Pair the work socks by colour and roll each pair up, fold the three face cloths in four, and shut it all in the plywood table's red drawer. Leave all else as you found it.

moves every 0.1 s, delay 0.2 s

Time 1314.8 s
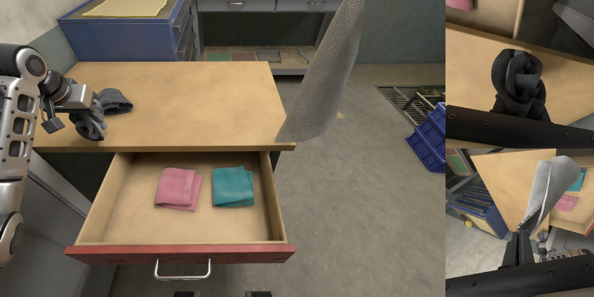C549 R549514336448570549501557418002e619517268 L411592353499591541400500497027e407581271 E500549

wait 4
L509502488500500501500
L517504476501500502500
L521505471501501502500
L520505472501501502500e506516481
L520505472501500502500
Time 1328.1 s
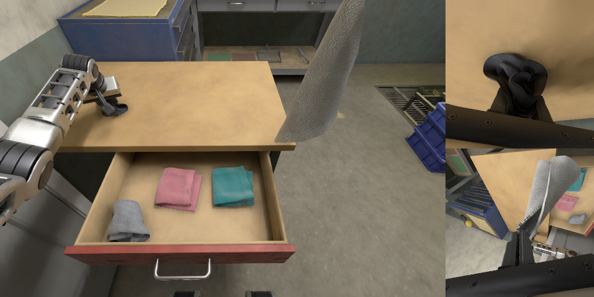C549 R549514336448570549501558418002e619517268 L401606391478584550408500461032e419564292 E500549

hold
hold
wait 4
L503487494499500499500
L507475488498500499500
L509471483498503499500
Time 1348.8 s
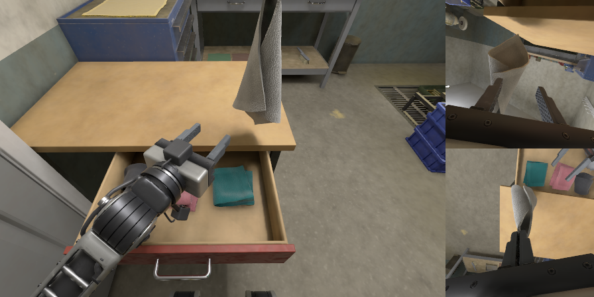C549 R521516346503598521406510467002e570482286 L495572321548510587412500548060e420601232 E500549

R495500501502515502500
R496500501502515502500e492495497 L499500500
R496500501502515501500 L498501500
R495499500502515501500 L497500500
R495500501502515502500 L498500500
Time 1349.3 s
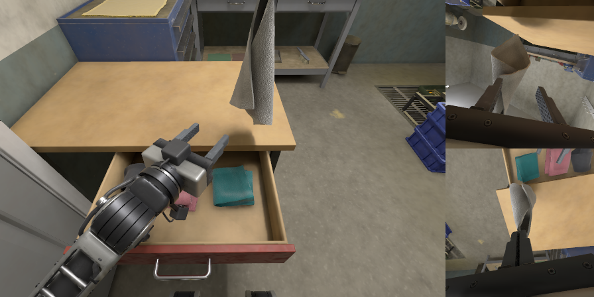C549 R519516347506597523400507496002e566480285 L494572321548510587412500548060e419601232 E500549

R495500501502515502500 L499500500
R496500501501515502500 L499501500
R497500500501509501500 L499500500
hold
hold
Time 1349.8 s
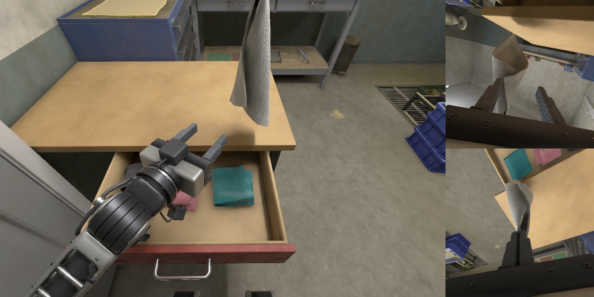C549 R516516347510597524403504523002e562479285 L493572321548510587412500548060e418600232 E500549

hold
hold
R500500500500501500500 L505499503501492500497
L509497504502486500500
L507497502501489500500e529507496
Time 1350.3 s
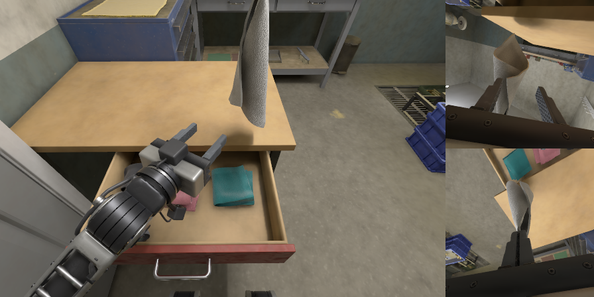C549 R516516347510596524403504523002e562479285 L493572322547510588412500547060e418600232 E500549

Le493498514
Le477494523
R500500500 L501500501500499500500e482494522
L505498502501493500500e510502510
L509497503502488500500e535508499
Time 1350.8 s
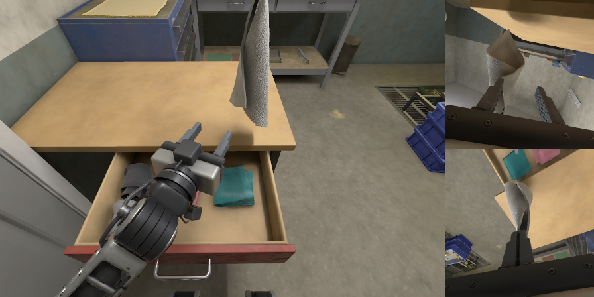C549 R516516347510596524403504524002e562479285 L495572322535509593406499535057e426603233 E500549

L507497502501491500500e523505505
L502498501500496500500e497497518
L499500500e483493525
Le482492525
L503499501501496500496e498496519
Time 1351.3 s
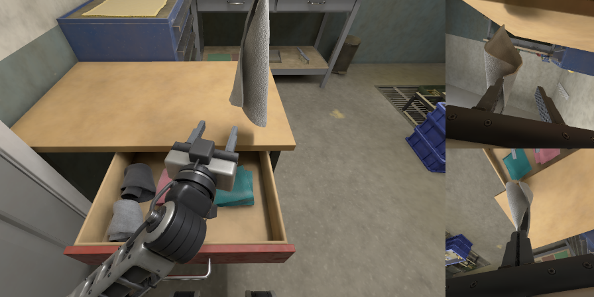C549 R516516347510596524403504524002e562479285 L498570323523507597403499523057e432604239 E500549

L507497503501489500500e525503509
L511496504501485500494
L512496503502483500500e546504503
L511496504502483500497e540499512
L510496506502484500500e533494519
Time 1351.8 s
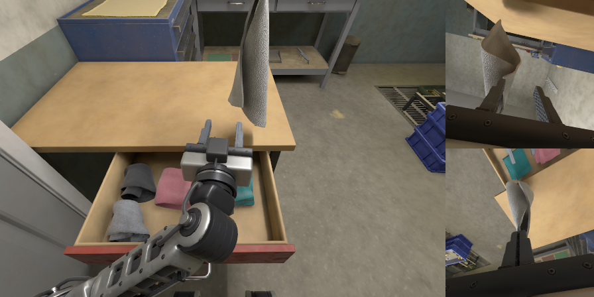C549 R516516347510596524403504524002e562479285 L501569325506505600400499506051e437603247 E500549

L508497505501489500500e520492521
L504499502500495500500e505493520
Le495494519
L501500501500498500500e498495515
L505499504501493500497e515496506
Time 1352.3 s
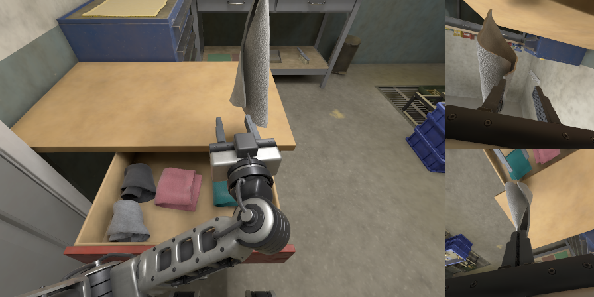C549 R516516347510596524403504524002e562479285 L505568327486503599401499486048e451600256 E500549

L507498505501490500500e525496503
L505498503e514494509
L502499501500498500500e500493515
L500500501500499500500e496492516
L504499503501495500500e510494507
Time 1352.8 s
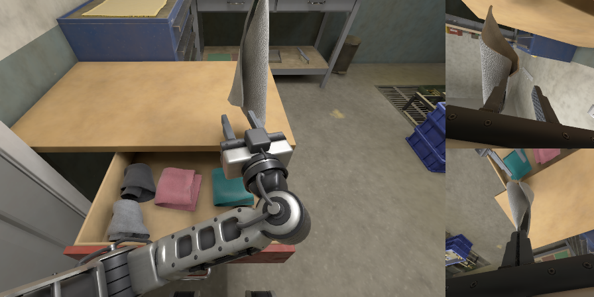C549 R516516347510596524403504524002e561479285 L507567328476502597403499476045e457598261 E500549

L508498505501489500496
L510498506501486500500e532489506
L510497506501487500500e529486509
L506498504501492500500
L502499501
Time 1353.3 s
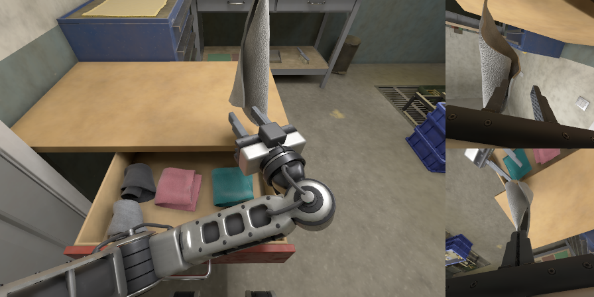C549 R516516347510596524403504524002e562479285 L510566330460500592408499460041e465593266 E500549

L500500500500499500500
hold
hold
hold
hold
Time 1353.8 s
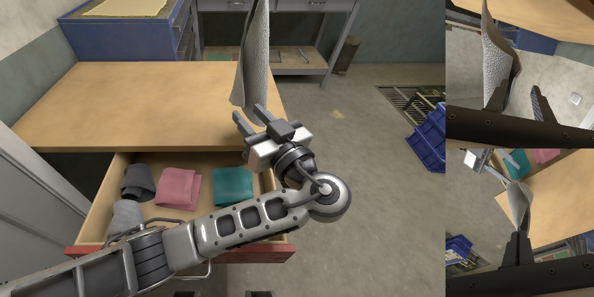C549 R516516347510596524403504524002e562479285 L511566331455499589411500455041e470590268 E500549

hold
hold
hold
L499499504500501500493
L498498509500501499488
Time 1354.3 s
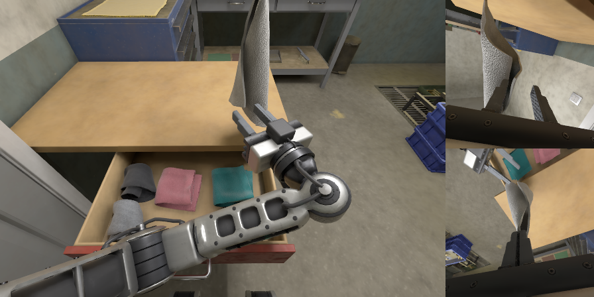C549 R516516347510596524403504524002e562479285 L511566331455500589411500455041e470590268 E500549

L497497511
L497498511
L495499512
L493499513500500500495
L492499514
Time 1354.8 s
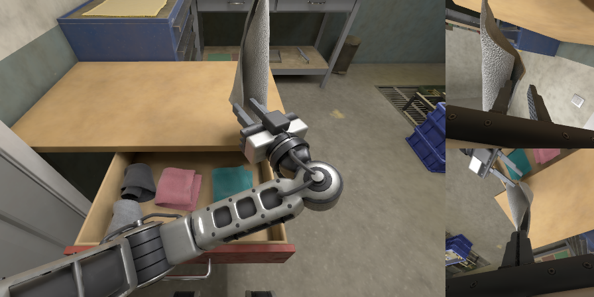C549 R516516347510596524403504524002e562479285 L510565336456500590410501456029e469590269 E500549

L492499514
L495500509
hold
hold
hold
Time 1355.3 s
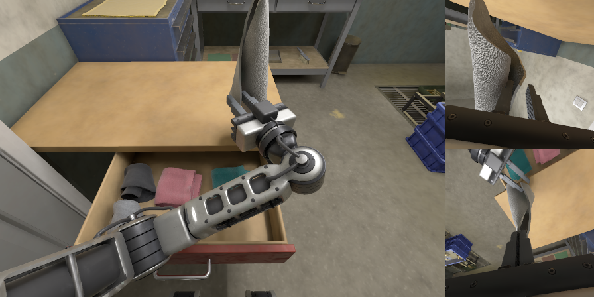C549 R516516347510596524403504524002e562479285 L507565342456500590410501456024e466589272 E500549

hold
hold
hold
L500500500500500501476
L500500499
hold
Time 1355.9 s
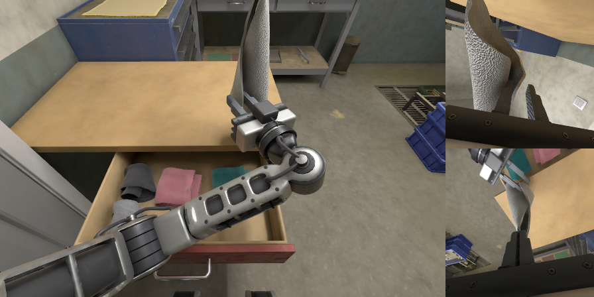C549 R516516347510596524403504524002e562479285 L507565342456500590410501456023e466589272 E500549

hold
L500500500499500500500
hold
hold
hold
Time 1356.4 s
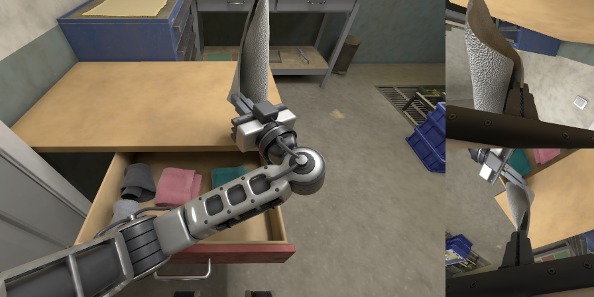C549 R516516347510596524403504524002e562479285 L507565342456500590410500456003e466589271 E500549

hold
hold
hold
R504501500500494499500 L498499502498507500500
R509502499501488499500 L496498503496515499500
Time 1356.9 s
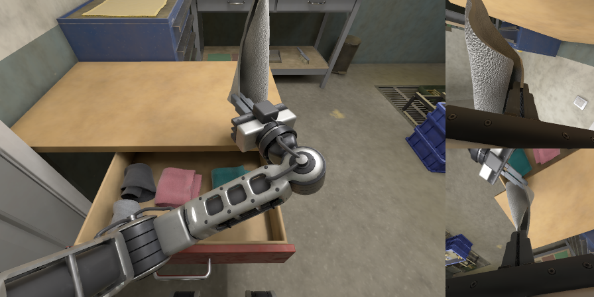C549 R516516347510596524403504524002e562479285 L507565341456500590410500456003e466589271 E500549

R511503498502485499500 L495498502496518499500e468508500
R511503498502485499500 L495497502496518499500e468506501
R510503499501486498500 L495497502496517499500e470504500
R509503499501486498500 L495497501496517499500e470503500
R510503499502485498500 L495497501496517499500
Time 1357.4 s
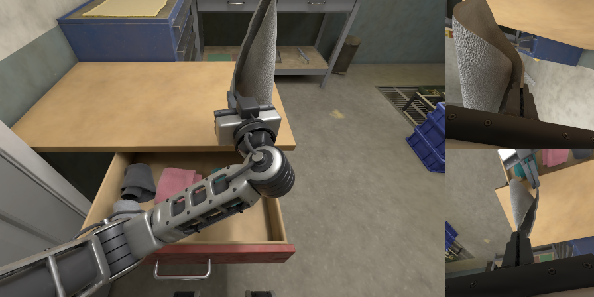C549 R521517346506596529400506501002e570479284 L504564343482507598402499482003e454592271 E500549

R510503498502485498500e518502495 L495497501495517499500
R508504498502485499500e517502494 L494496501493515501500
R506505498503485500500 L491496501490513502500
R506506498504485500500 L490496500489512503500
R506505498504485500500 L490496500488512503500
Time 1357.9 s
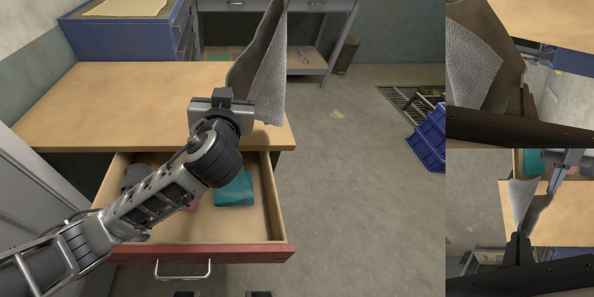C549 R526519346500594533404509474002e579481282 L501562343511518598401499511003e439593272 E500549

R505505498504485500500 L490496500488512503500
R505505498503485500500 L491496500489512503500
R505506498503485499500 L491496499489511503500
R505506498504485500500 L490496499489511503500
R503506497504487501500e516507495 L491496498491512506500
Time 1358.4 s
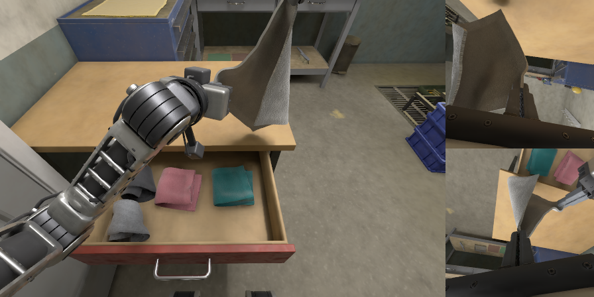C549 R529522344490592538415512449002e589485280 L496559343530539587406499533003e430587277 E500549

R502507498503488501500e514507495 L493497498495512509500
R501508498503489501500 L493497498497512510500
R501509498503489501500 L493498498497512510500
R501508498503488501500 L493498498497512511500
R501508498503488502500 L493498498497511511500
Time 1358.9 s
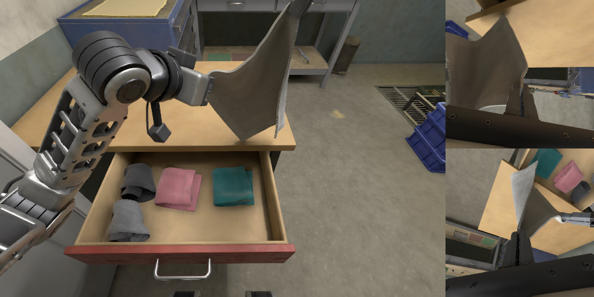C549 R530526343479589541428515432002e597490278 L491557342541554574416491553003e423580282 E500549

R501509497503489502500 L492497499497511510500
R501508497503489502500 L492497498497512510500
R501508498503489501500 L492497498497512510500
R501508498503488501500 L492497498497511510500
R501509497503488501500 L492497498498511510500
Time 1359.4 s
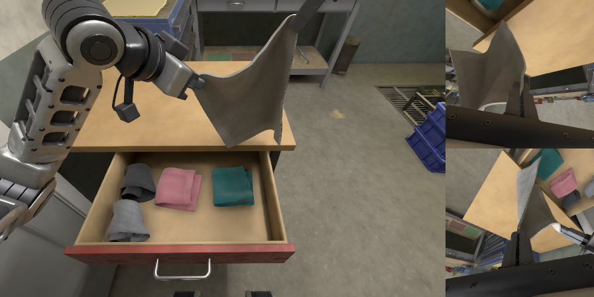C549 R530531342468586541444517419002e604496277 L487556341544566561432479570003e417572286 E500549

R501509497503489502500 L492497498498512511500
R499510497503488503500e509510496 L492496497497512511500
R499511497503487503500 L492495496497511510500
R498512497503486503500 L491495496497511510500e491479506
R498512497503486503500 L491495497497512510500e488473506
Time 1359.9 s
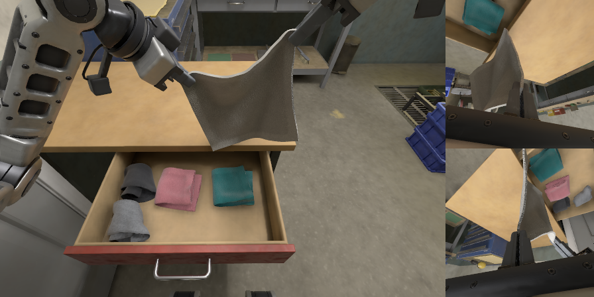C549 R531536341456582537462521410002e609502275 L483554339542577548454472584003e415564290 E500549

R498512496502487503500 L491494497497512510500e488473505
R498512496502487503500 L491494496498511510500e490474504
R498512497503487503500 L491494496498511510500e491474503
R499512497503486503500 L490494496497512510500e493474503
R499513496502486503500 L490494497497512510500e493474502
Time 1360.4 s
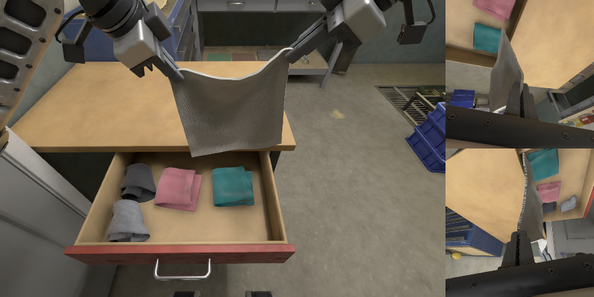C549 R529542339443577529484524404002e613510275 L478551337535586536478470593003e409551293 E500549

R499512496502488503500 L491494497498510509500e496476502
R499507497502492502500 L495496498498506506500e498487501
L498499499e499496500
hold
hold
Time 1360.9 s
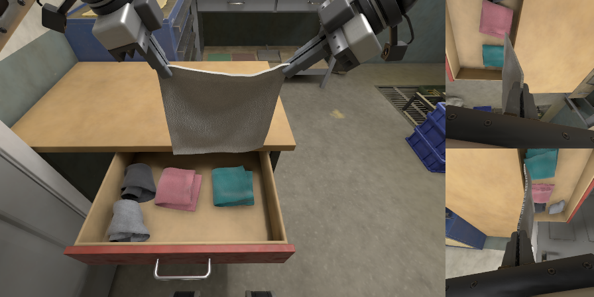C549 R529548337435574519502528404002e615516275 L474548336527592527498473596003e406539294 E500549

hold
hold
hold
hold
hold
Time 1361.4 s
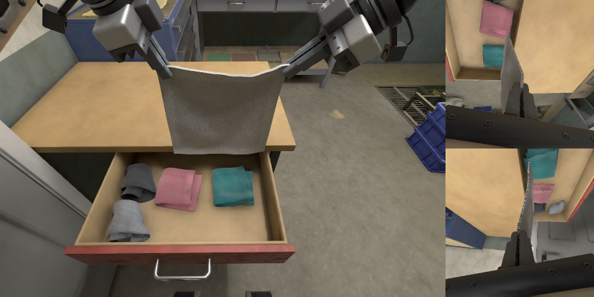C549 R529548337435574520502527404002e615516275 L474549336527592527498473596003e406539294 E500549

hold
hold
hold
hold
R500510501499500500500 L499510501e495499497
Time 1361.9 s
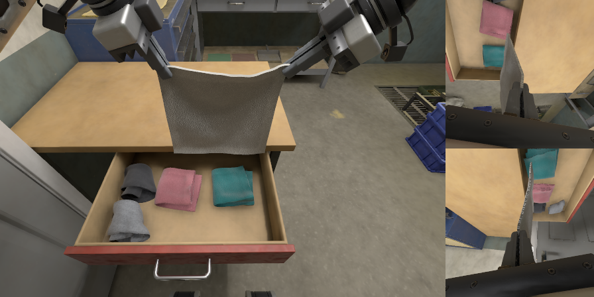C549 R529548337435574520502527404002e615516275 L474549336527592527498473596003e406539294 E500549

R500520503498500500500 L498520502499501501500e492500495
R499524504498500500500 L497524503498501500500e492505494
R499522504498500500500 L498522504497500500500e496509496
R500517511498500499500 L499517511e503506501
R500513519498500499500 L499512519498500500500e507504504
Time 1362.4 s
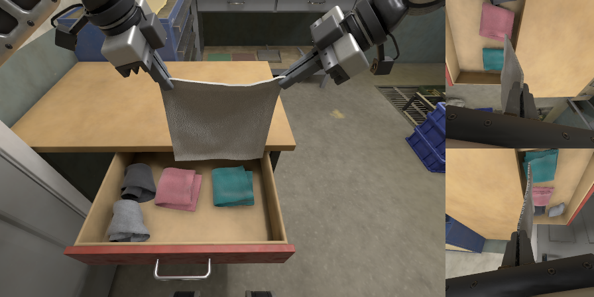C549 R529556338435574518502525403002e614518276 L473557337527593525498475597003e404540292 E500549

R500511523498500500500 L499510523e508501505
R500510523 L500510523499500500500
R500509523499500500500 L500509523499500500500
R500509523 L500509523
R499511521 L499511522
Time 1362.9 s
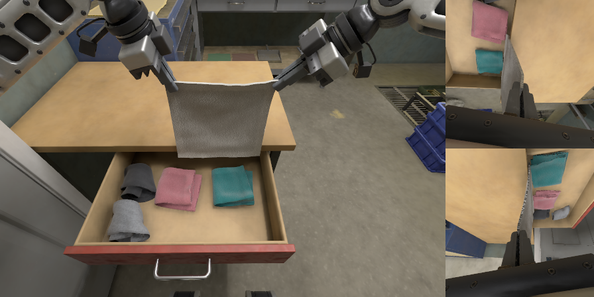C549 R529562349435575515502522402002e609521283 L473563347527594522498478597003e407542294 E500549

R500512520501500500500 L499512521501500501500
R500512520502500500500 L500513520502500500500
R500513520503500500500 L500512520503500500500
R500513520503500500500e488504510 L499512520503500500500
R500513520503500500500 L500512520503500500500
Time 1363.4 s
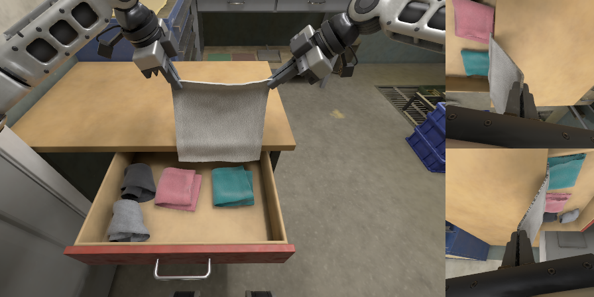C549 R528568360435575516502523403002e603525290 L472569359527593523498477597003e412543296 E500549

R500512520 L500513520
R500513520503500500500 L500513520503501500500
R500513521505500500500 L499513521505500501500
R500514522507500500500 L499513521507500501500
R500514522508500500500 L500513522508500500500
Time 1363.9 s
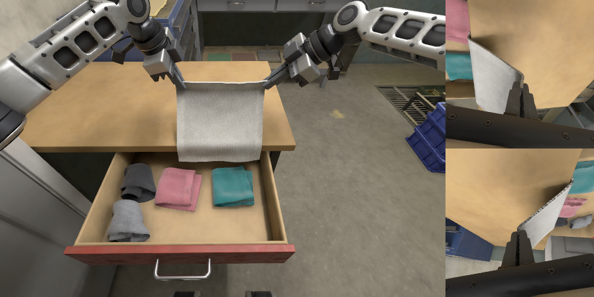C549 R528575371435573520502528404002e596529295 L472576370527592528498472596003e416545298 E500549

R499513522508500500500 L500514523508500500500
R499513522508501500500 L500513522508500500500
R500513522508501500500 L499513521508500500500
R500512518507500500500 L499511518508500500500
R500510515507500500500 L500509515507500500500
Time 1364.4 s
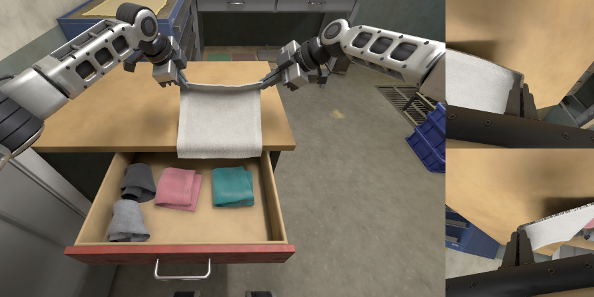C549 R528583383435570530502541409002e588536299 L472583382527588540498459591003e420548299 E500549

R500509513506500500500 L500508513506500500500
R500508512506500500500 L500508512506500500500
R500505508 L500505507
L500502502
hold
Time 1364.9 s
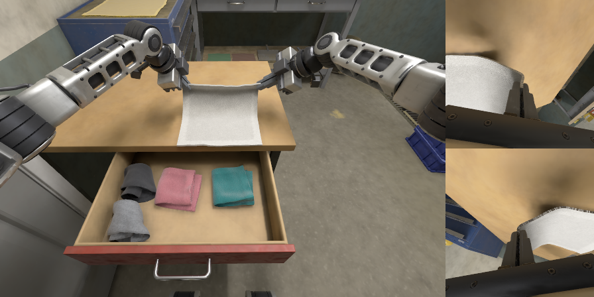C549 R528588390435566538502551414002e582542301 L472589390527582550499449586003e423551299 E500549

hold
hold
hold
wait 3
R500497507506501498500 L500496508505500500500
R499493513510502497500e500496502 L499493513509499500500
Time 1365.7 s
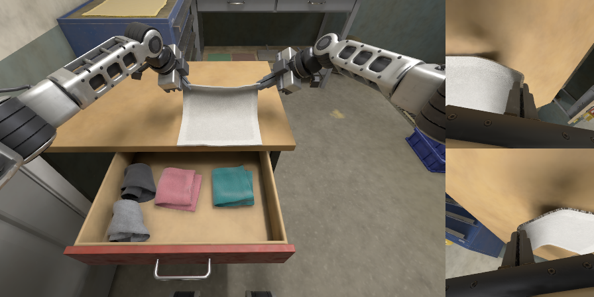C549 R528588391435566538502551414002e581542301 L472589390527582550499448586003e423551299 E500549

R499490507e504490500 L499491506
R500488497500501499500e507490500 L500489496500500500500
R501488491497500500500e509491499 L500487492497500500500
R500488490496500500500 L500487491497500500500
R500491485496500500500 L500491485497500500500
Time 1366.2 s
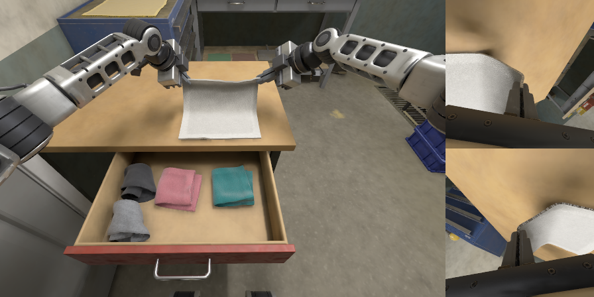C549 R528584393438565544502558418002e583539301 L472585392526579556498443582003e422551299 E500549

R500493480497500500500 L500494479496500500500
R501495477497500500500 L500496477496500500500
R501497476497499500500 L501497477497500500500
R500502476 L500502476
R500507475500500500500 L500507475
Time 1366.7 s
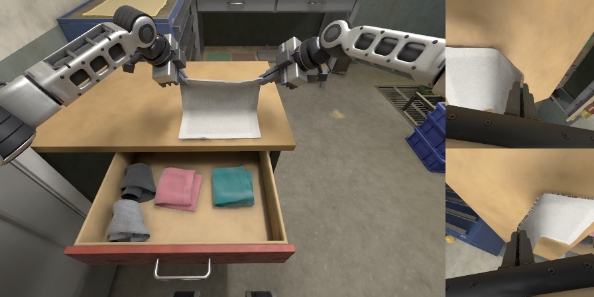C549 R528580383438568539502551414002e592534297 L472580382526582550498448586003e417550297 E500549

R500509474e519496487 L501510474
R501509475501500500500e517494488 L501510475501500500500
R501513477503500500500 L500513477503500500500
R500516479504499500500 L500516480504500500500
R500517481504499500500 L500517482505500500500
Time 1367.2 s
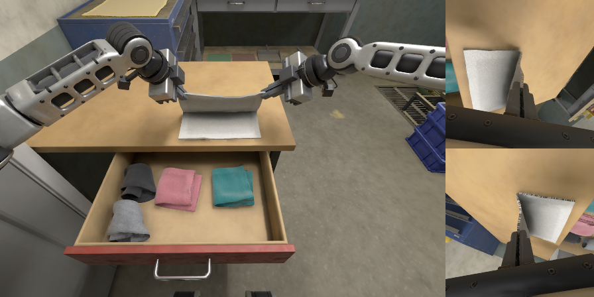C549 R528583371438568540502552414002e602532290 L472583370526582550498448586003e409554292 E500549

R500517482504500500500 L501517482505501500500
R500516485504500500500 L501515485504501500500
R500514488504500500500 L500514489503500500500
R500514490504500500500 L500514490503500500500
R500513491503500500500 L500513491504500500500
